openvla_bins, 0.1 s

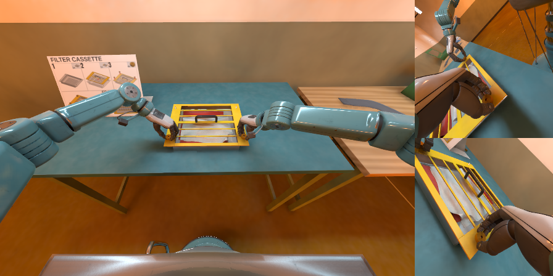R 162 -10 614, -1 64 77, -34 -72 60, 16, tips 8 31 124, 24 61 125, 7 63 126. L -171 -6 612, 1 64 77, -100 -6 6, 17, tips 15 -28 124, 24 -59 126, 6 -59 125. Base. Head 0 50. Camera 520, 0 -64 -77

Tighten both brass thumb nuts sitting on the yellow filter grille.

128 128 128 128 137 139 1 128 128 128 128 128 128 128 127 128 128 128 128 128 128 128 4 128 128 128 128 128 128 128 128 128 128 128 128 128 128
